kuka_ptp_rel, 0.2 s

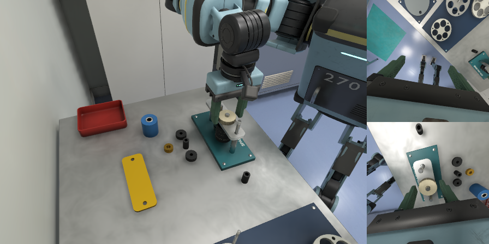R joints 139 52 -96 118 -76 92 5, 443 -232 97, 0 0 -100, 86 -50 0, 57. L joints 151 30 -95 95 -63 98 -114, 483 130 216, 0 0 -100, 0 -100 0, 110. Torso joints 363. Base. Camera 837 -53 491, -55 -44 -71, -63 77 1

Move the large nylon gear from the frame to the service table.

R: PTP_REL {A1 -0.11, A2 0.27, A3 0.16, A4 0.01, A5 0.17, A6 -0.24, A7 -0.19}
R: GRIP(17.1)
